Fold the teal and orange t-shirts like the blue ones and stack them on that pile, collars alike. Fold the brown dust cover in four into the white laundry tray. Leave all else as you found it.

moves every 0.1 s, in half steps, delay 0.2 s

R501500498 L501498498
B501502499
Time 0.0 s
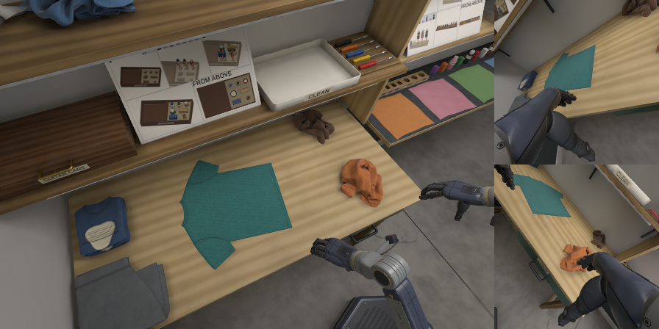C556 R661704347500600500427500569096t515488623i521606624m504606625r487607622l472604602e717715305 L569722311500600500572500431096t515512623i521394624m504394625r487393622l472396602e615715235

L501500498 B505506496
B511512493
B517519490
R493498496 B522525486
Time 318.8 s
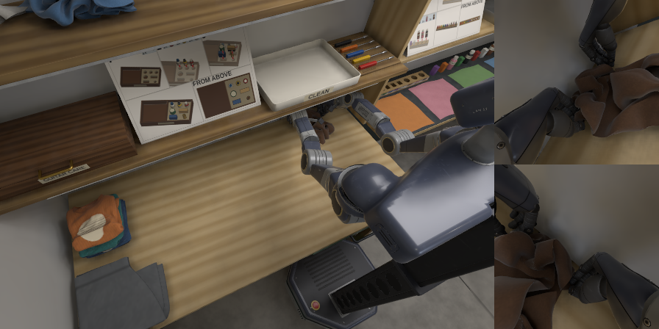C556 R596757508491599507445489583000t515538625i521551625m504548626r487549622l472551609e644700413 L561757490497599515486514402003t515464626i521444627m504447627r487451622l472446609e558689382

Rt500507499i500498500 L500506496t502470489i499512495m501508495
Rt501517494i499491497m500495498 Lt505457480i498518491m501511493
Rt503531485i498484493m501492495 L500508496t505454476i498521489m501513492
Rt505541477i497478489m501489493 Lt505455477i497522489m502514493
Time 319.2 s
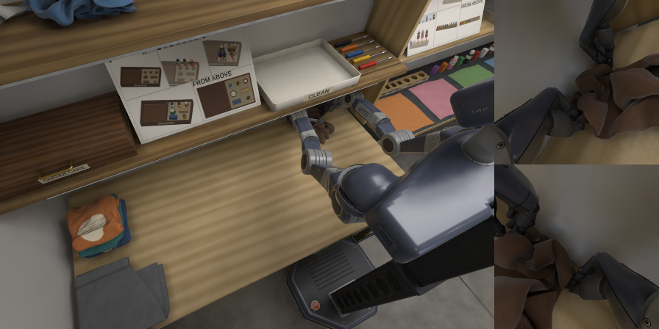C556 R596757508491599507445489583000t515540626i521550626m504547626r487547622l473549609e644700413 L561757490497599515486514402000t515463626i521450626m504450627r487453622l472451609e558689382

Rt506538478
Rt506537479 Lm499515492
hold
L501508494
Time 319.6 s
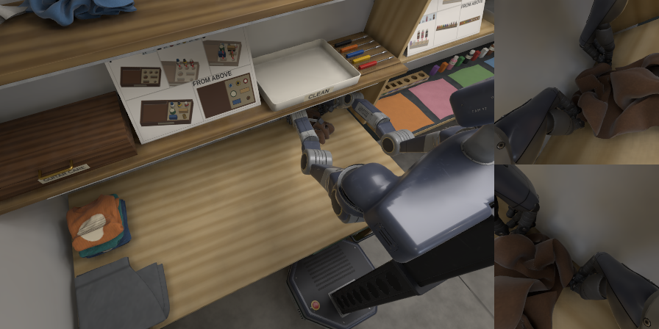C556 R596758508491599507445489583000t514545624i521549625m505546625r487547622l473549609e644700412 L561757490497599515486514402000t516460626i521447626m506448627r487453622l472451609e558689382

R500506496
hold
hold
R500508496
L501508492
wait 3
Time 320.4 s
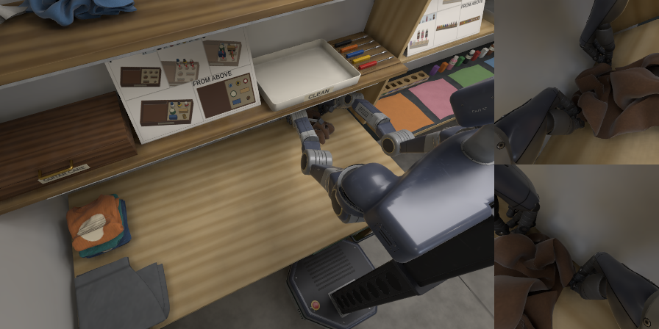C556 R596758508491599507445489583000t514545624i521550625m505546625r487547622l473549609e644700412 L561757490497599515486515402000t516460626i521447626m506448627r487453622l472451609e558689382

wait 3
L499510493
hold
hold
R501504494 L500506491
R501500494 L500502491
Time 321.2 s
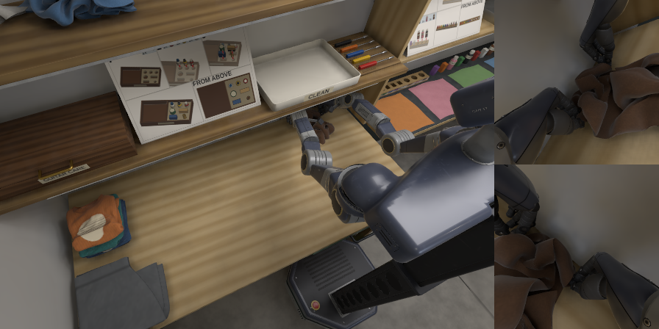C556 R596758508491599507445489583000t514545624i521550626m505546625r487547622l473549609e644700412 L561757490497599515486515402000t516460626i521447626m506448627r487453622l472451609e558689382

R501496494 L500496489
R501490492 L499488487
R503482493 L499480488
R502478495 L500478491
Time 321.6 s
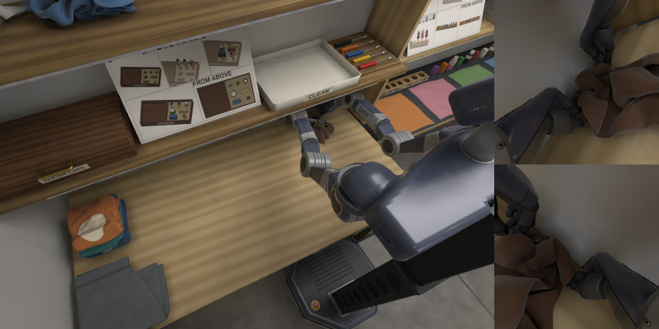C556 R596758508491599507445490583000t515545624i522550626m505546625r487547622l473549609e644701411 L561757489497599515486514402000t516460626i521447626m506448627r487453622l472451609e558691380

R502482495 L501480492
R501486494 L500482491
R500488496t500498501i499500500m499505501r500504500l500503500 L499486493
R500490496l500504500 L500490496
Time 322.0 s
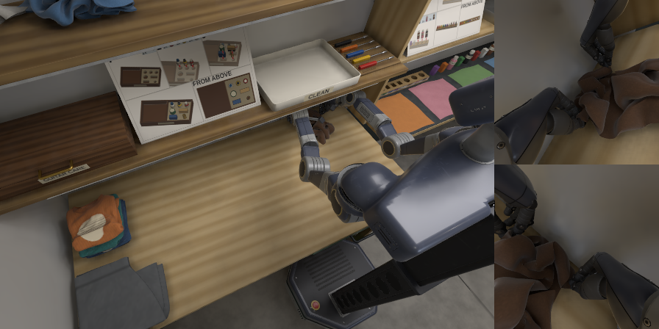C556 R596754507491599507445489583000t515545624i522550626m505546625r487547622l473549609e645702410 L561753487497599515485514402000t516460626i521447626m506448627r487453622l472451609e557694378

Rt500499500m499504500 L500492496
Rt500503499i500497499m499501500
Rt501506497i500496498m500499499
Rt501507497i500496498
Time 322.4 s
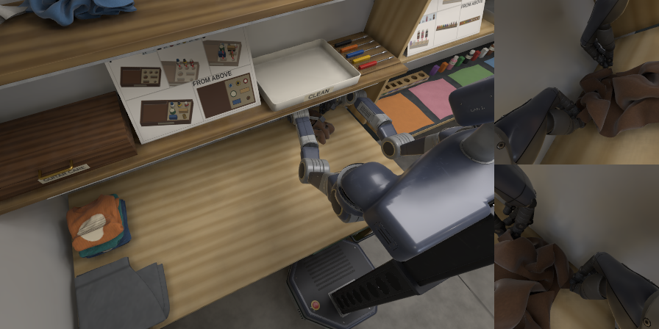C556 R597752507491599507445489583000t514542625i521552626m504550625r487551622l473552609e645702410 L560751487497599515486514402000t516460626i521447626m506448627r487453622l472451609e557695376

Rt501504499i500497499 L501498498
Rt501505499
Rt501504499
Rt501503499i499497499
hold
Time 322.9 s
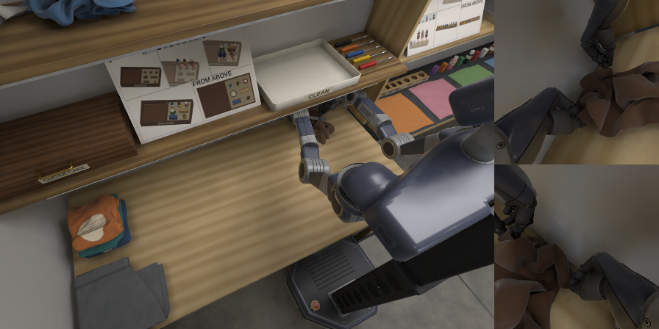C556 R597752507491599507445489583000t514543624i522552626m504550625r487551622l472553609e645702410 L560751487497599515486514402000t516460626i521447626m506448627r487453622l472451609e557695377

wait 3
Ri500498499
hold
hold
Rt501504498i500497499
hold
hold
R500498500498502499500
R499498502496504498500t500501499i500500499m500501500r500502500l500502500
R497500503497506497500t500494500i500507500m500508500r500508500l499507501
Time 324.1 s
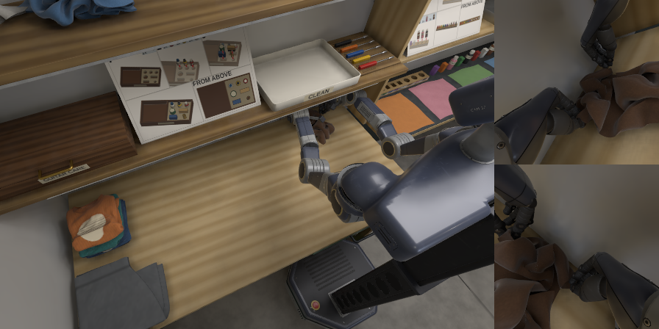C556 R597753507491599507445490583000t515543624i522552626m504550625r487551622l472553609e645702410 L561751487497599515485514402000t516460626i521447626m506448627r487453622l472451609e557695377

R496500505495508496500t500487500i500511500m500510500r500509499l500509500
R496498505495508496500t500486501i500512501m500513501r501508499l500511500
R496498505495508498500i500508500r500508500
R497500503496508498500t500496500l500505500
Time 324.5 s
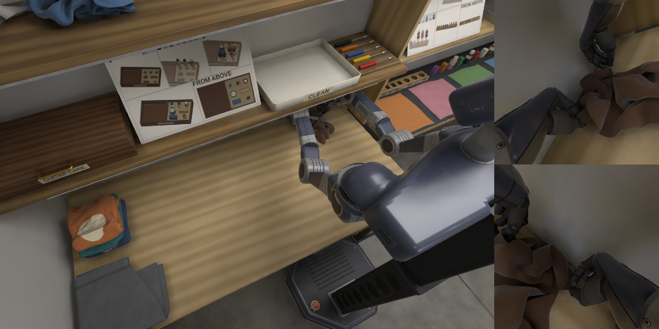C556 R596753508494600503449494586010t514534624i522560625m504558625r487559621l472560609e643700412 L561751487497599515486514402000t516460626i521447626m506448627r487453622l472451609e557695377

R497498501497506497500t501500500i499500500m500501500
R498498499
R500498500500500500500
R501498498
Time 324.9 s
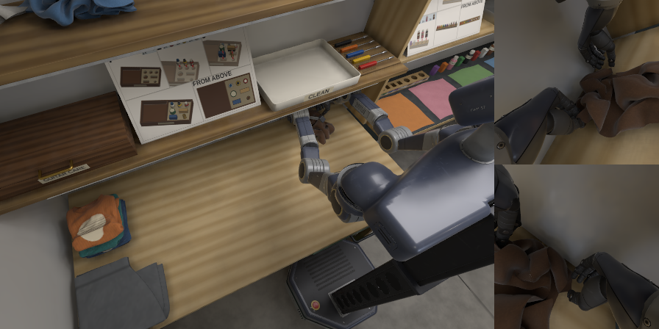C556 R595753509496600501453498588022t515528624i521565626m504565626r487565622l472567609e642698414 L561751487497599515486514402000t516460626i521447626m506448627r487453622l472451609e557695377

hold
hold
hold
R499500497
R499500497501502498500
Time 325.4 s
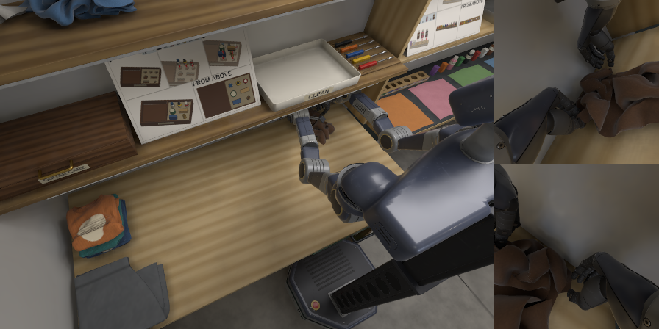C556 R595753509496600501453498588021t515529624i521564626m504565626r487565622l472567609e641698414 L561751487497599515485514402000t516460626i521447626m506448627r487453622l472451609e557695376

R498502499499502497500
R496504498499502497500
R496506498500504496500
R496508500500504496500
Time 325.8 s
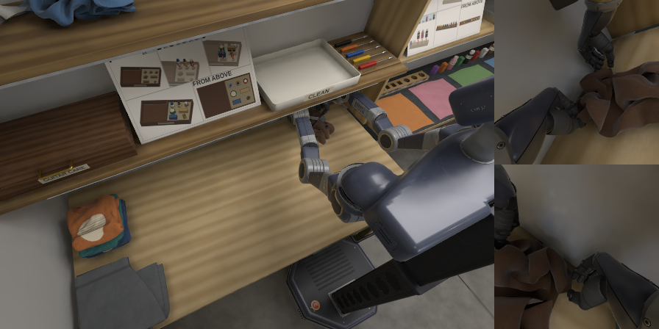C556 R595754509497600500454499589021t515529624i521564626m504565626r487565622l472567609e641697415 L561751487497599515486514402000t516460626i521447626m506448627r487453622l472451609e557695376

R496508500
R498508499501502498500
R499508497
R499506497
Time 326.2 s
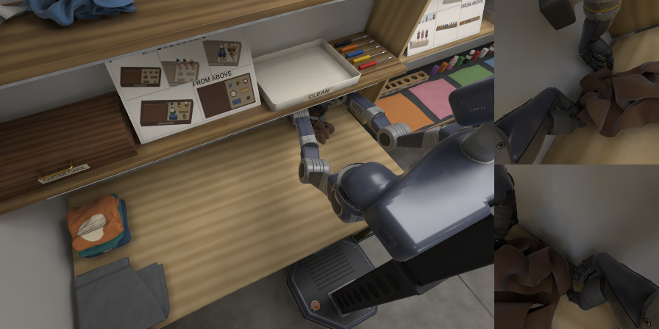C556 R594756510499600500456500590021t515529624i521564626m504565626r487565622l472567609e640696416 L560751487497599515486514402000t516460626i521447626m506448627r487453622l472451609e557695376

hold
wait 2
R502500496i500501499
R502502496
R502504496
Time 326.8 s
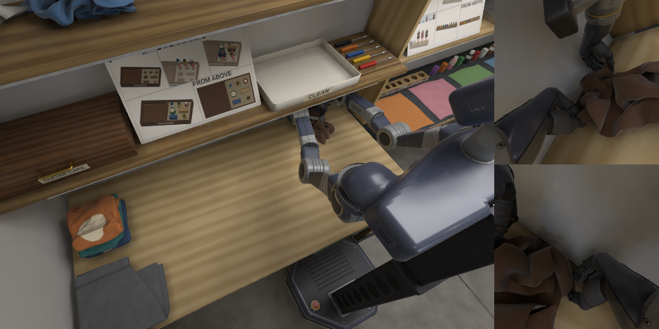C556 R594757510500600500456500590021t515529624i521564626m504565626r487565622l472567609e639695417 L561751487497599515485514402000t516460626i521447626m506448627r487453622l472451609e557695376

hold
R502504496
Ri500501501
hold
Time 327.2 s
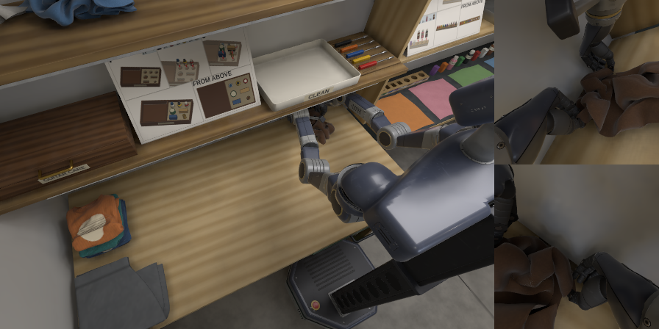C556 R594758510500600500456500590021t515529624i521565625m504565626r487565622l472567609e639695417 L561751487497599515486514402000t516460626i521447626m506448627r487453622l472451609e557695377

hold
R502506496
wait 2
Rt500505500i500496500m500494500r500495500l500495500
R502506495
R503506493t500505500i500495500m500494500r500495500l500495500
R502506490t500505500i500495500m500494500r500495500l500495500
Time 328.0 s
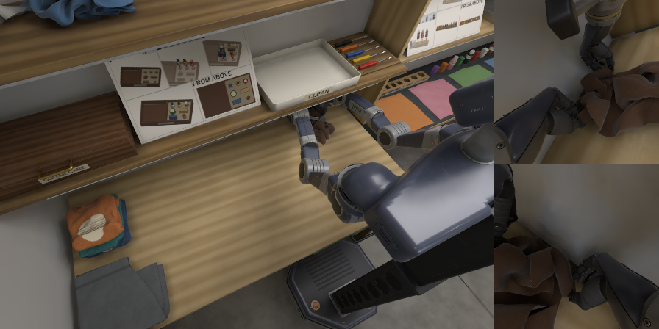C556 R594758510500600501456499590019t515529624i521564625m504563626r487564622l472566609e639695417 L560751487497599515486514402000t516460626i521447626m506448627r487453622l472451609e557695377

R502506490i500495500m500494500r500495500l500495500
R502506490t500505500i500495500m500494500r500495500l501495500
R504508491t500505500i500495500m500494500r500495500l501495500
R504508491t500505500i500494500m500494500r500495500l500495500
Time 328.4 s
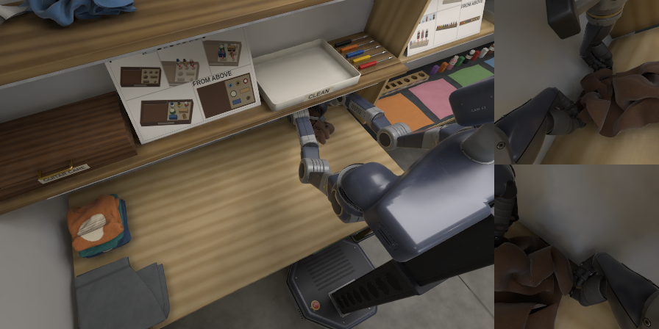C556 R594758510500600501457499590006t515535625i521558626m504555626r487557622l472559609e640696416 L561751487497599515485514402000t516460626i521447626m506448627r487453622l472451609e557695377

R505510489t500506499i500493499m500495499r500494500l500495500
Rt500507499i500492498r500494500l500495500
hold
Rt500506500
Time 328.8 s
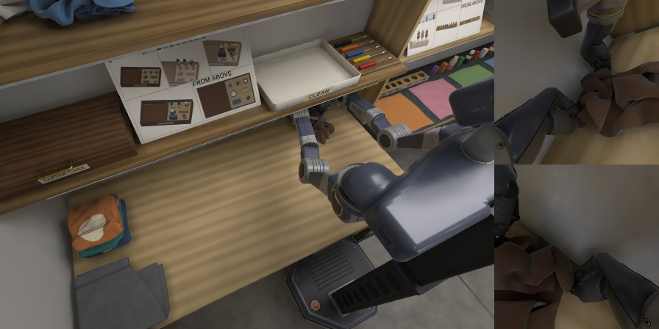C556 R594757509499600501457499590000t515540625i521553626m504548626r487551622l472552609e640696415 L560751487497599515486514402000t516460626i521447626m506448627r487453622l472451609e557695377

Ri500499500
R503510493t502515494i499491497m500494498
R503508493t504531486i497481492m501490495
Rt506540478i496476488m502487493
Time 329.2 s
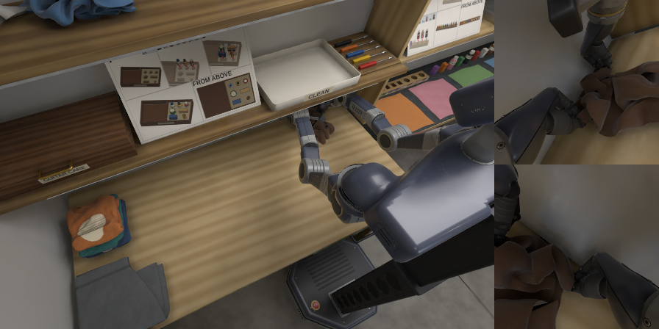C556 R594757509500600501457499590000t514543626i522551626m504549626r487547622l472549609e640696415 L560751487497599515486514402000t516460626i521447626m506448627r487453622l472451609e557695377

R502508495
hold
Rm502490494
hold
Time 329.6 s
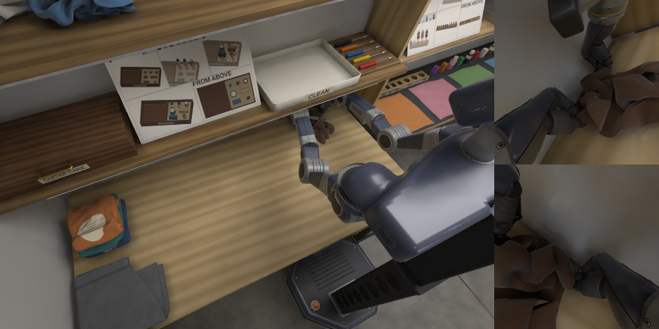C556 R594758509500600501456499590000t513548624i522548625m503546625r487547622l472549609e640697415 L560751487497599515486514402000t516460626i521447626m506448627r487453622l472451609e557695377

hold
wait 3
R501502494
R501496492500498500500
R502488490502496501500
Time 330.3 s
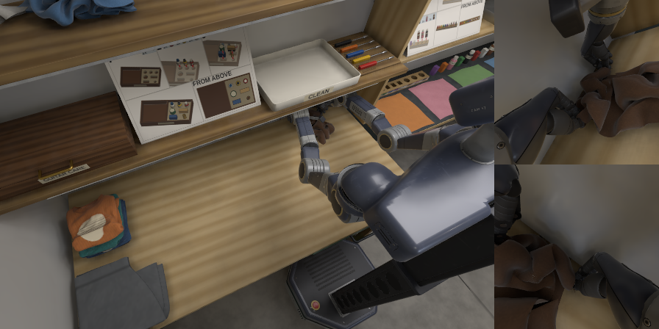C556 R595758509500600501457499590000t514549624i523548625m506547625r487547622l472549609e640697415 L561751487497599515485514402000t516460626i521447626m506448627r487453622l472451609e557695377

R503480493504496502500
R503476493504498502500
R503476493504498502500
R501482494504498502500
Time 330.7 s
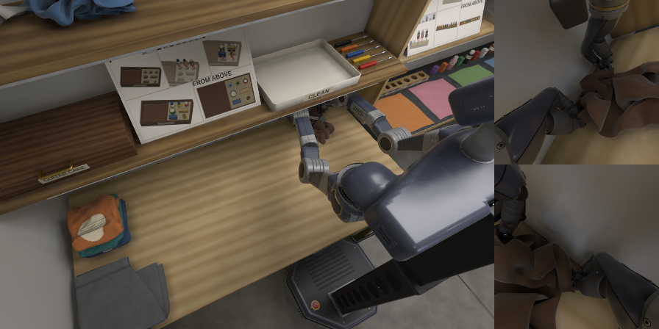C556 R595756508499600502455498589000t515549624i523548625m506547626r487547622l472549609e641699413 L560751487497599515486514402000t516460626i521447626m506448627r487453622l472451609e557695377

R500486496t500494501i498502501m498503500r500504500l500504500
hold
R501498498500498500500t501495501
R501498498t502501499i499495498m500500499
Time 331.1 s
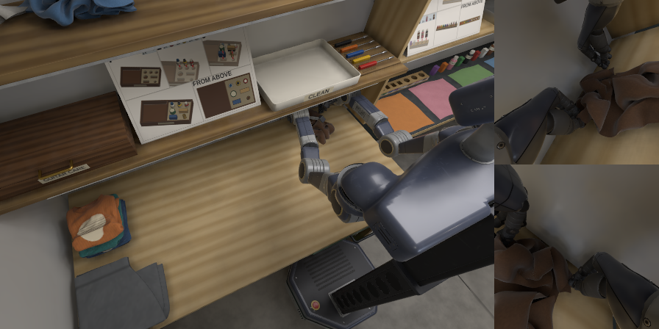C556 R595752507498600504454495589000t514549624i523550626m505548625r487547622l472550609e642701411 L560751487497599515486514402000t516460626i521447626m506448627r487453622l472451609e557695376

Rt502503498
Rt501502498i500496498m500501500
Rt501498500i500498500m499502501
hold
